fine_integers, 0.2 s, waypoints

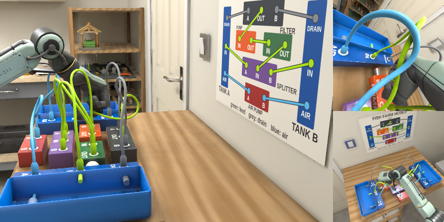R 740 208 79, 14 -12 -98, 68 74 1, 8, tips 22 37 128, 24 76 130, 8 52 88, -13 49 79. Base. Camera 724 -834 371, 22 94 -25, 97 -23 0
73995,20780,7890,10740,27609,-928,779,2237,3720,12809,2368,7622,12963,803,5195,8796,-1341,4851,7909,0,0,0

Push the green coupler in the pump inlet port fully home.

73931,20785,7028,10731,27616,-937,1206,2163,3470,12920,2312,7807,13062,801,5250,8966,-1342,4863,7966,-10,0,0
